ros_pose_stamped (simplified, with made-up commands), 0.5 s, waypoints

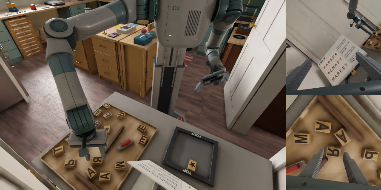R 658 -413 897, 0 0 -100, 6 -100 0, 56. L 360 128 1059, 83 -54 15, -32 -67 -67, 128. Base. Camera 968 -223 1530, -75 1 -66, 0 100 2
right_pose: {position: {x: 0.6579, y: -0.4130, z: 0.8975}, orientation: {x: -0.999, y: -0.032, z: 0.001, w: 0.002}}
right_gripper: {position: 0.0558}
left_pose: {position: {x: 0.3603, y: 0.1275, z: 1.0590}, orientation: {x: -0.515, y: 0.402, z: -0.755, w: 0.061}}
left_gripper: {position: 0.1280}
base: {forward: 0.0000, left: 0.0000, turn_left: 0.000}

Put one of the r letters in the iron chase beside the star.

right_pose: {position: {x: 0.6578, y: -0.4133, z: 0.8863}, orientation: {x: -1.000, y: -0.030, z: -0.002, w: 0.000}}
left_pose: {position: {x: 0.3601, y: 0.1276, z: 1.0591}, orientation: {x: -0.515, y: 0.402, z: -0.755, w: 0.061}}
